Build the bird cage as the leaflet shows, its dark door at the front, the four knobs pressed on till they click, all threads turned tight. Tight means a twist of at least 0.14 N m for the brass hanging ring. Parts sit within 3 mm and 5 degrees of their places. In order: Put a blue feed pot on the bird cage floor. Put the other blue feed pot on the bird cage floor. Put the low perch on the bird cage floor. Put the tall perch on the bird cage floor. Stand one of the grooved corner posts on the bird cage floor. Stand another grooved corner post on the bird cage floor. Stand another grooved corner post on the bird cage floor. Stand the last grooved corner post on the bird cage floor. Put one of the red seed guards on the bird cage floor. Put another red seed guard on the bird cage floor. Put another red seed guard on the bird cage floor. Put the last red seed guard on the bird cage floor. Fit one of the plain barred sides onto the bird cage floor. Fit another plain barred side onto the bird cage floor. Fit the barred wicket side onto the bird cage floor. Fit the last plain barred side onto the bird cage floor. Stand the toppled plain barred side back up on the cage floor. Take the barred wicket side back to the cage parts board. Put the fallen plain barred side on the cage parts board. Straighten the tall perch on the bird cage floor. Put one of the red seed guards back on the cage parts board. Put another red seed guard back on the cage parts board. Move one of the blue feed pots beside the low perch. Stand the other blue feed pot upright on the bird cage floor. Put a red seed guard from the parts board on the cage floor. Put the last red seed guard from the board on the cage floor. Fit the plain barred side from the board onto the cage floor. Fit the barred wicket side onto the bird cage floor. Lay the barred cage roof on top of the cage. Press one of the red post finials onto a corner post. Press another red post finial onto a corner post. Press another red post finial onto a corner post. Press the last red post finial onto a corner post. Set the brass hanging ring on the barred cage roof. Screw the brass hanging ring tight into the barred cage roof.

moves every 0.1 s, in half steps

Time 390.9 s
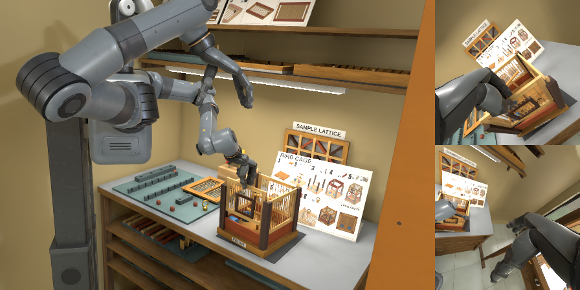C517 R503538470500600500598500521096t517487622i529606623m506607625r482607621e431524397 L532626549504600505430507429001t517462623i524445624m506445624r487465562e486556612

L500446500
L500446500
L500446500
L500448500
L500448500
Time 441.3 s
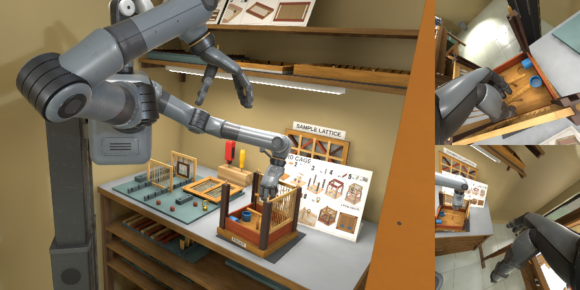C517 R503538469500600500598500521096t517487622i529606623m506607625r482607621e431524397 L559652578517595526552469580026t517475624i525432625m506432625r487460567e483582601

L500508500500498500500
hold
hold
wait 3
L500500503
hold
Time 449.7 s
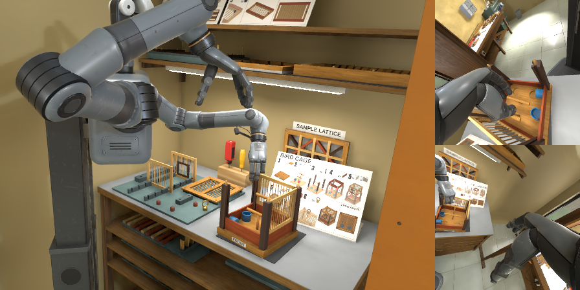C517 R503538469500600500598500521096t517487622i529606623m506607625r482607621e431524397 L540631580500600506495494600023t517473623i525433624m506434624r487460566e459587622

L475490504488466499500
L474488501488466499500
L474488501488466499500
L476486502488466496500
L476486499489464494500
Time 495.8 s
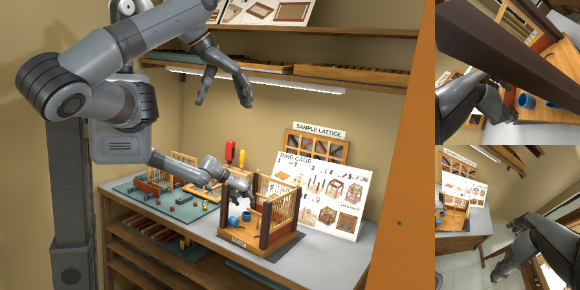C517 R503538469500600500598500521096t517487622i529606623m506607625r482607621e431524397 L535664585531591527407524527029t517485624i526423625m506456575r487460567e414612605

hold
L500502503
hold
hold
hold
Le504492515
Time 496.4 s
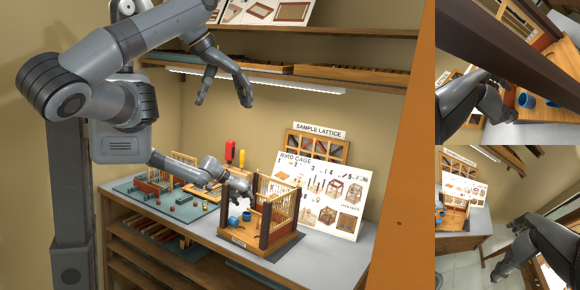C517 R503538469500600500598500521096t517487622i529606623m506607625r482607621e431524397 L535664586531591527407524527029t517485624i526423625m506456575r487460567e414612605

Le516478542
L500500500e527464560
Le532458564
L500500500e536456559
Le539452554
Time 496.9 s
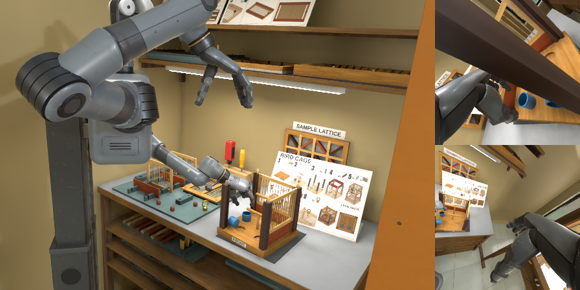C517 R503538470500600500598500521096t517487622i529606623m506607625r482607621e431524397 L535664586531591527407524527029t517485624i526423625m506456575r487460567e421603619

Le543450549
Le535460536
hold
hold
hold
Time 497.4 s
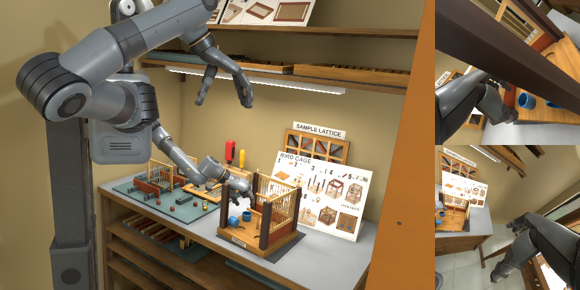C517 R503538470500600500598500521096t517487622i529606623m506607625r482607621e431524397 L535664586531591527407524527029t517485624i526423625m506456575r487460567e427595626

L504512498
L508524496
L511530496
L512530497
L511528496
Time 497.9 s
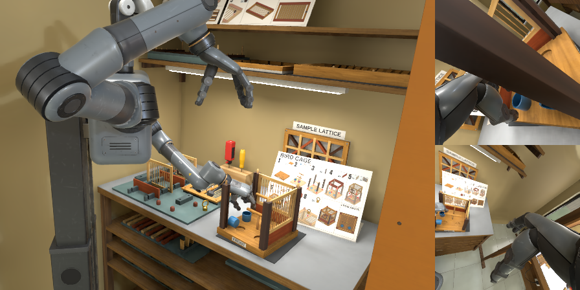C517 R503538469500600500598500521096t517487622i529606623m506607625r482607621e431524397 L537670585531591527407524527029t517485624i526423625m506456575r487460567e429599623

L508524496499500502500e511510488
L504522498e509506492
L501516498e503506492
L500510500e501504496
hold
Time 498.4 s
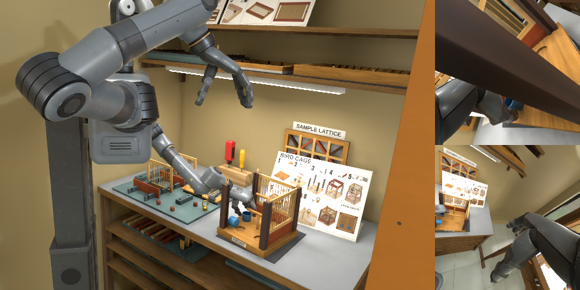C517 R503538469500600500598500521096t517487622i529606623m506607625r482607621e431524397 L539676584530592526407523527029t517485624i526423625m506456575r487460567e431601620

hold
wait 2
Lt500496500i500503500
Lt500494500i500505500
Li500506500
Lt500496500i500506500
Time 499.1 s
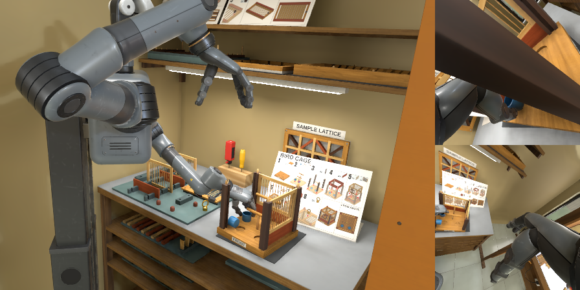C517 R503538469500600500598500521096t517487622i529606623m506607625r482607621e431524397 L539676584530592526407523527022t517480624i526427625m506456575r487460567e431601620

Lt499500500i500502500
Lt501488498i499513497m500500498r500500498
Lt502475493i498524492m500500497r500500497
Lt504466489i497531487m500500497
Lm500500497r500500497
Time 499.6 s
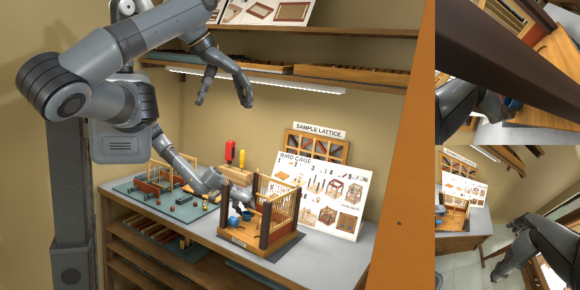C517 R503538469500600500598500521096t517487622i529606623m506607625r482607621e431524397 L539676584530592526407523527018t513478623i526430624m506456572r487460564e431601620

Lt507466489i497531487m500500497r500500497
Lm500500497r500500497
Lt509466489m500500497r500500497
hold
L500496500t510466488m500500497r500499497
L496486502
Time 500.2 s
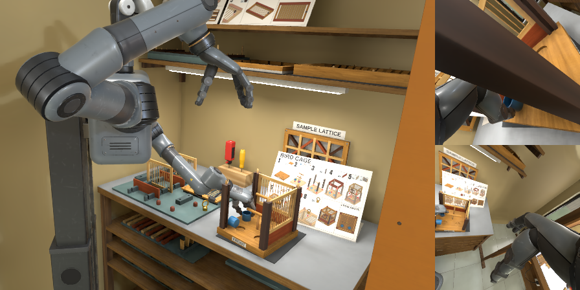C517 R503538469500600500598500521096t517487622i529606623m506607625r482607621e431524397 L539675584530592526407523527018t513478623i526431624m506456567r487460559e431601620

L491476506m500500497r500499498
L485464506500502500500
L481456506500506500500
L483456502500510500500m500499498r500499499
L487462500498514499500
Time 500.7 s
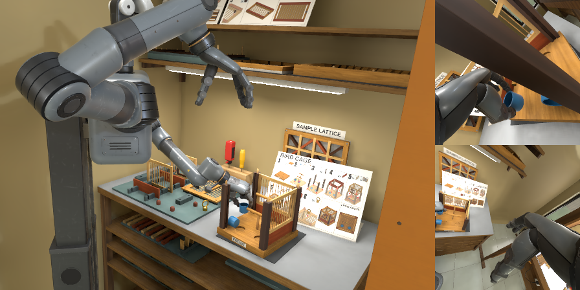C517 R503538469500600500598500521096t517487622i529606623m506607625r482607621e431524397 L535666586532592525408524531018t514478623i526430624m506456564r487458557e427595627

L490470497498514499500
L492478494500514500500
L496482492501516498500
L496484495501516498500t509466488r500499500
L496486495500516500500
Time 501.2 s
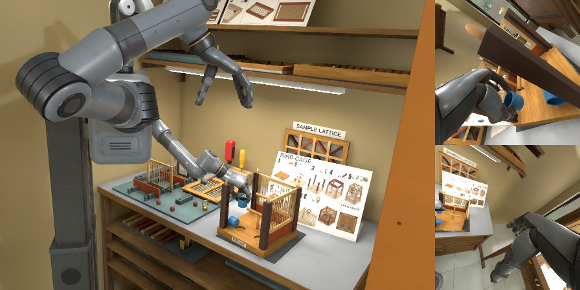C517 R503538469500600500598500521096t517487622i529606623m506607625r482607621e431524397 L533659584536591520413525544019t514478623i526430624m506455563r486458556e426588631

L499486492498514499500
L499488492498514499500
L499490492500516500500
L499492492500516500500
L499494492500514500500
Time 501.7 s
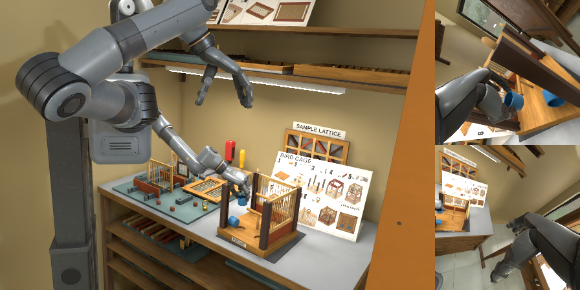C517 R503538469500600500598500521096t517487622i529606623m506607625r482607621e431524397 L533656582539591514421525556019t515478623i526430624m506455563r486457556e427584634

L500494490500516500500
L500494490500516500500
L502496491500514500500t509466488
L502494491498514499500
L502496491498516499500
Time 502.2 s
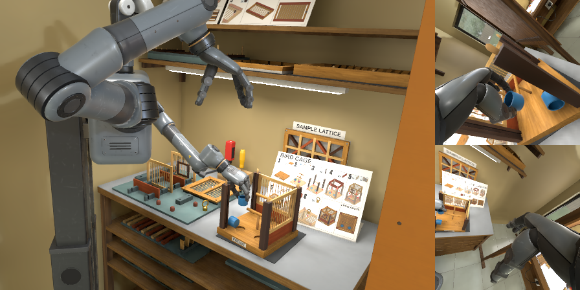C517 R503538469500600500598500521096t517487622i529606623m506607625r482607621e431524397 L533655579541591508430526566019t517479624i526430624m506455563r486457556e429581636

L502498491500516500500
L503498490500516500500
L503498490500514500500
L501498488500514500500
L501498488500516500500
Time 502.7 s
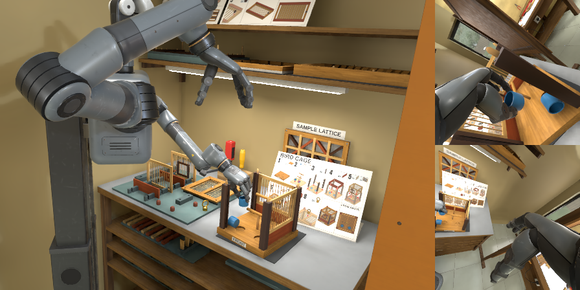C517 R503538469500600500598500521096t517487622i529606623m506607625r482607621e431524397 L534654576542591503440526576019t518479624i526430624m506455563r486457556e433578637

L503500490500516500500
L504500488500514500500
L504500488500514500500
L504502488500516500500
L504502488500516500500
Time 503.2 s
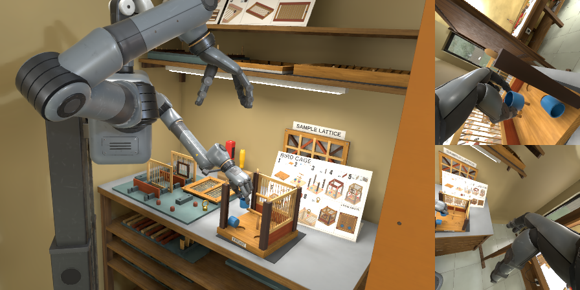C517 R503538469500600500598500521096t517487622i529606623m506607625r482607621e431524397 L534655573542591497452526584019t518479624i526430624m506455563r486457556e438575637

L505502486500516500500
L505504486500516503500
L505506486500514503500
L507506488500514500500
L506506485500516500500
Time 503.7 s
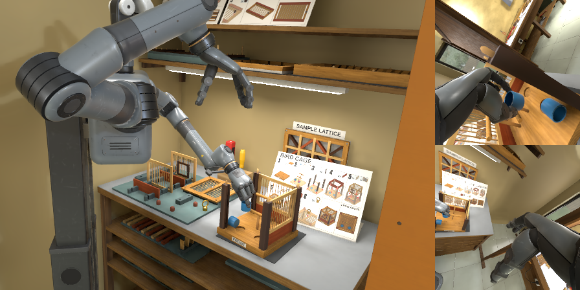C517 R503538469500600500598500521096t517487622i529606623m506607625r482607621e431524397 L536656569541591491465525590019t518479624i526430624m506455563r486457556e445574636

L508508483500516500500
L510508483500514500500
L509512482502514501500
L510512480502516501500
L513516480500516500500
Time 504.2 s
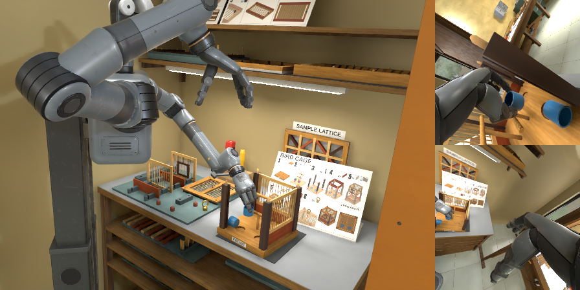C517 R503538469500600500598500521096t517487622i529606623m506607625r482607621e431524397 L538659563539591486478524595020t518479624i526430624m506455563r486457556e453575632

L515518476499514502500
L519522472500514500500
L521528468500514500500
L524532468502512501500t505466488i497531488
L524534468502508501500
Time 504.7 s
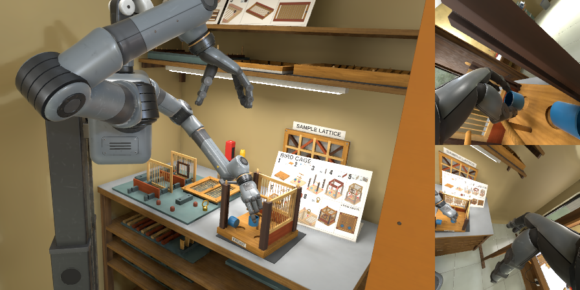C517 R503538470500600500598500521096t517487622i529606623m506607625r482607621e431524397 L544666556536591480491524597019t517479624i526430624m506455563r486457556e463580624

L520530473500504500500
L516522479500502500500
L511518486
L511514488
L506510492
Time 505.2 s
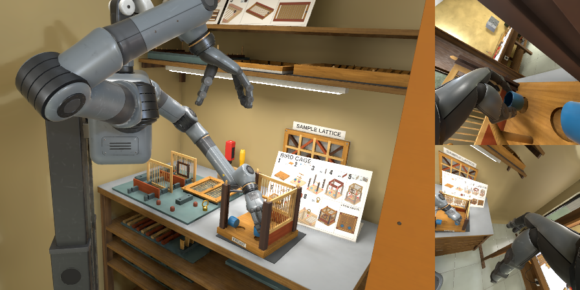C517 R503538469500600500598500521096t517487622i529606623m506607625r482607621e431524397 L548672550535592480493524597019t516478623i526430625m506455563r486457556e468585616

Lt508466488
hold
L499498502
hold
hold
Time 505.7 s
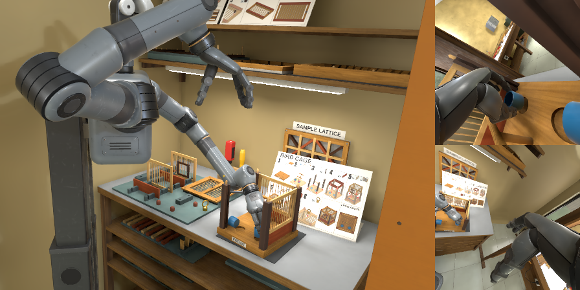C517 R503538469500600500598500521096t517487622i529606623m506607625r482607621e431524397 L548673550535591480493524597019t517478623i526430625m506455563r486457556e468585616

hold
L501502498502502501500
L503506500505504504500
L503506500505506504500
L502504501505504504500
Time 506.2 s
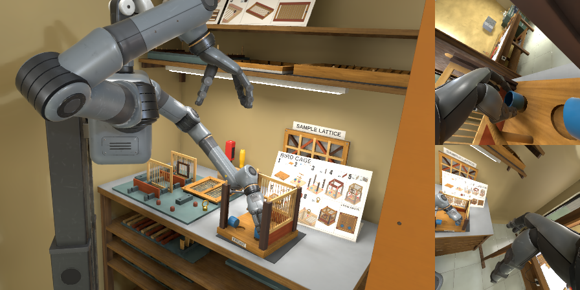C517 R503538469500600500598500521096t517487622i529606623m506607625r482607621e431524397 L548674550533593481496521598019t517478623i526430625m506455563r486457556e470584615

L500502500503502502500
hold
hold
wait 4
L500504500
L500508500
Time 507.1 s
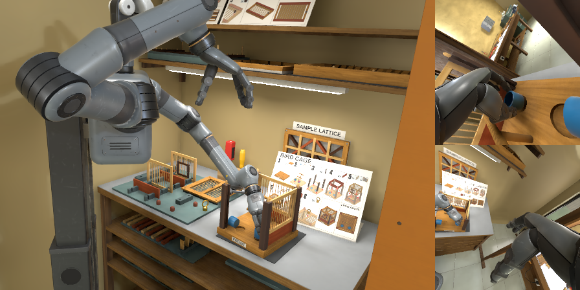C517 R503538469500600500598500521096t517487622i529606623m506607625r482607621e431524397 L549674550532593482496520598019t517478623i526430625m506455563r486457556e471584614

L500510500
L500512500
hold
hold
hold
L498502499
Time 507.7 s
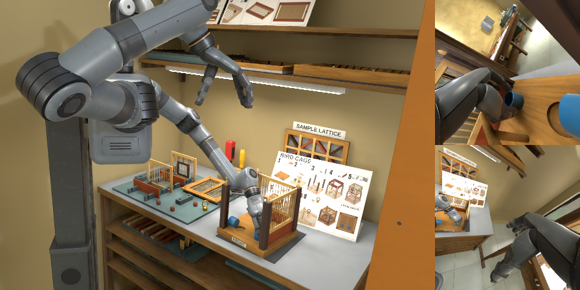C517 R503538469500600500598500521096t517487622i529606623m506607625r482607621e431524397 L549676550532593482496520598019t517478623i526430625m506455563r486457556e471585613

hold
L500502500
L502502501
L499500502
L497500500
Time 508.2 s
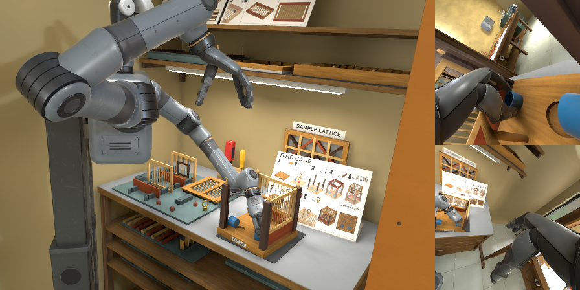C517 R503538469500600500598500521096t517487622i529606623m506607625r482607621e431524397 L549677550532593482496520598019t517478623i526430625m506455563r486457556e471586612

L498500499
L500500497
L501500498
hold
L502500501
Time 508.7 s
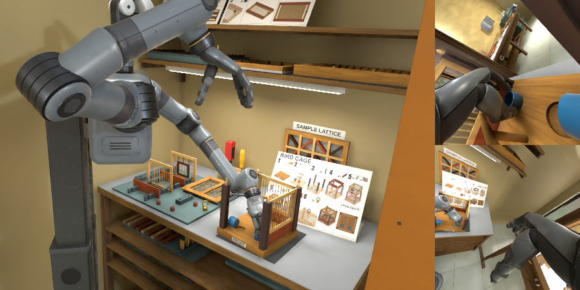C517 R503538470500600500598500521096t517487622i529606623m506607625r482607621e431524397 L549677549532593482496520598019t517478623i526430625m506455563r486457556e471586612

L500502503
L499504502
L498506499
hold
L500504500
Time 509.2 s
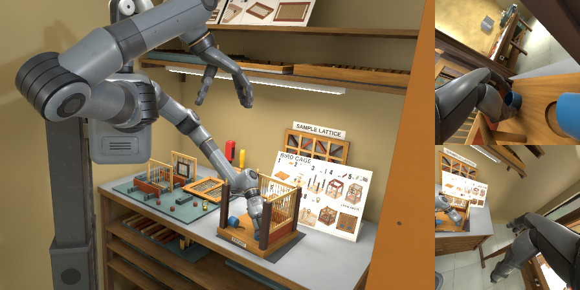C517 R503538469500600500598500521096t517487622i529606623m506607625r482607621e431524397 L549678549532593482496520598019t517478623i526430625m506455563r486457556e471586612

hold
hold
Lt505474492i498524492
Lt502491498i499509498
Lt500501500i500499500
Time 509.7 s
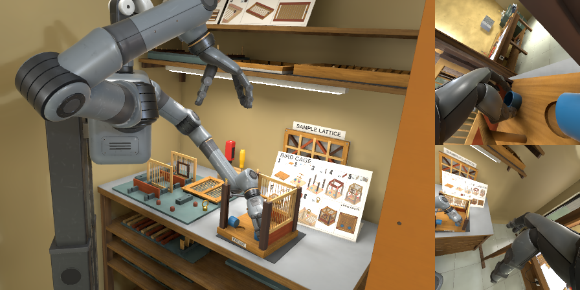C517 R503538469500600500598500521096t517487622i529606623m506607625r482607621e431524397 L548678549532593482496520598020t516479623i526429625m506455563r486457556e471587612

Lt500501500i500499500
Lt500502500i500499500
Lt501502500i500499500
L500500500t501506500i501495500m500501502r500501502
Lt501507500i501493500m500501506r500501505
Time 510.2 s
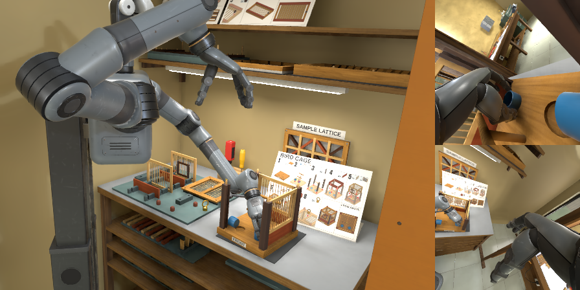C517 R503538469500600500598500521096t517487622i529606623m506607625r482607621e431524397 L549678549532593482496520598027t516483623i526424625m506455564r486457558e471587612

Lt501505500i501495500r500501505
Li500499500m500500506r500501505
Li500501500m500500506r500501505
Lm500500505r500501504
Li500501500r500501503
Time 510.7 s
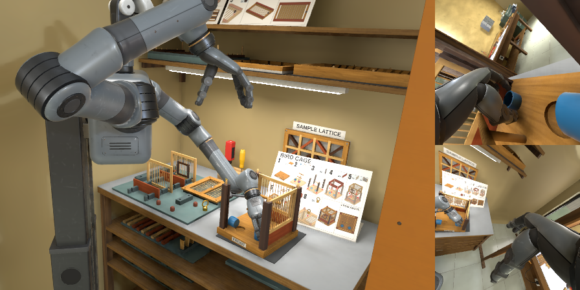C517 R503538469500600500598500521096t517487622i529606623m506607625r482607621e431524397 L549678549532593482496520598030t517486623i526422625m506456574r487459566e471587612

Lt500501501m500500502
L500498500
L500490500
L500478500
L500472500t500499500
L497474500
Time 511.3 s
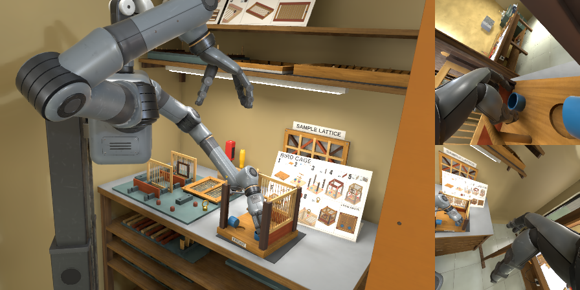C517 R503538469500600500598500521096t517487622i529606623m506607625r482607621e431524397 L548674549532593482496520598031t517487624i526422625m506456575r487460566e471584614

L486478509502502501500
L474484515505506504500t500499500
L472492514508508506500
L476496509510510507500
L481496506510512507500
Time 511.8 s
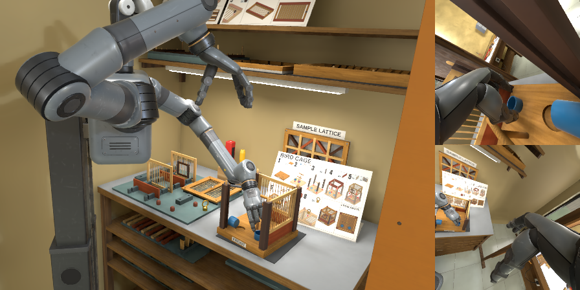C517 R503538470500600500598500521096t517487622i529606623m506607625r482607621e431524397 L543671553528595486501514599030t517486624i526422625m506456575r487460566e472577619

L485498504510512507500
L485498504511510508500
L486498505511510508500
L489498504510510507500
L489498504510510507500
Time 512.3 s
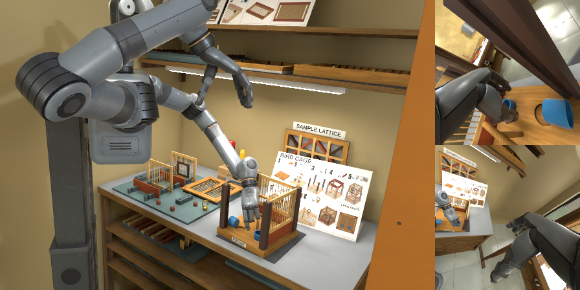C517 R503538469500600500598500521096t517487622i529606623m506607625r482607621e431524397 L538670554520598493510505599030t517486624i526422625m506456575r487460566e476571618

L489498504512510507500
L491498506512512507500
L491498506511512508500
L491500506511510508500
L492498504511510506500
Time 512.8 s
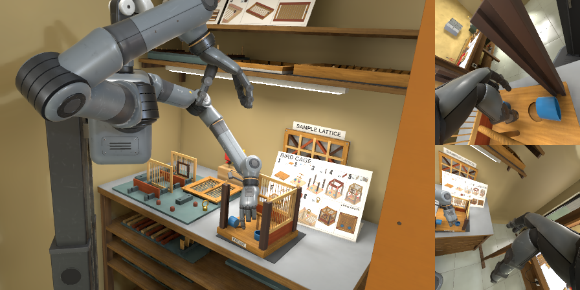C517 R503538469500600500598500521096t517487622i529606623m506607625r482607621e431524397 L536670556513599502520495598030t517486624i526422625m506456575r487460566e482565615

L492498507511510506500
L491498506511510508500
L491498506511510508500
L492498507511510508500
L492498507511510508500
